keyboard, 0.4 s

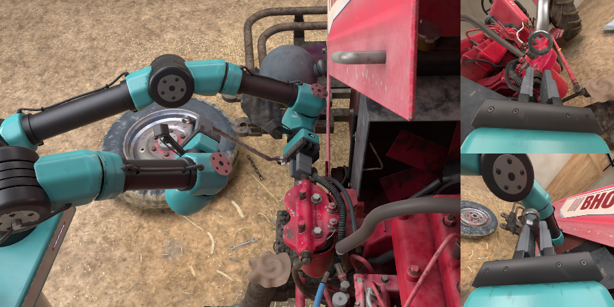R -139 878 890, 9 2 100, 64 -76 -4, 12. L 83 1067 897, -8 0 -100, -55 83 5, 16. Camera 1972, -6 74 67, 100 9 0

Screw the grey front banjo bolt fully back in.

R> x12 L> a2 f4 k2 l22 x16
